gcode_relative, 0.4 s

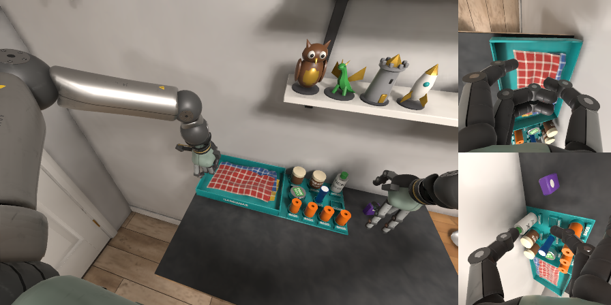R 608 -299 146, 53 14 -84, -84 -2 -54, 48, tips 0 -34 145, 23 102 129, 0 32 147, -23 102 129. L 578 241 116, 31 0 -95, 95 -1 31, 0, tips 0 22 137, 23 -32 146, 0 20 110, -23 20 110. Base. Camera 134 25 656, 69 22 -69, 31 -95 0

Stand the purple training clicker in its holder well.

T1 G91 G1 X5.4 Y-20.3 Z-7.8 A-10.5 B-2.8 C20.1 S48.1
